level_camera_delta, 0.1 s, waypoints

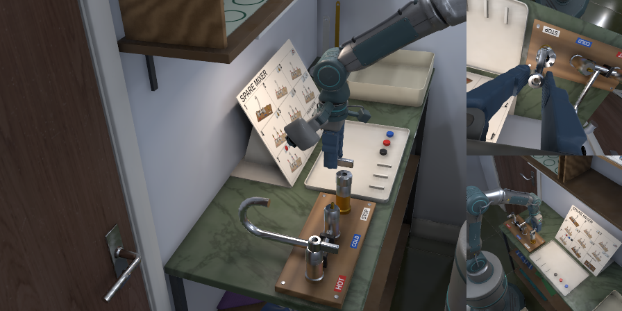R 182 761 1104, 0 100 1, -41 1 -91, 27. Base. Camera 924, -4 55 84, 100 8 0

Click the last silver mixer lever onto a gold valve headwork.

R486481446497501500473 B500500500
